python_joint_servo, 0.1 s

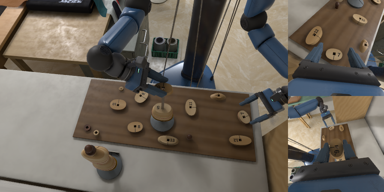R joints -11 38 69 58 -108 98, 568 64 311, -30 76 -58, 93 37 0, 43. L joints 57 -2 87 46 -96 78, 381 383 67, 51 -52 -68, -71 -70 0, 79. Torso joints 803. Base. Camera 883 218 891, -39 -29 -88, -50 86 -6
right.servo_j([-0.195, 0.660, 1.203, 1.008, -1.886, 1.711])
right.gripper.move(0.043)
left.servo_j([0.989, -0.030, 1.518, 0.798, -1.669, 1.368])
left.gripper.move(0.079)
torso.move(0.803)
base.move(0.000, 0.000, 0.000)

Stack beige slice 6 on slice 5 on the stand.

right.servo_j([-0.193, 0.655, 1.177, 0.999, -1.869, 1.682])
right.gripper.move(0.034)
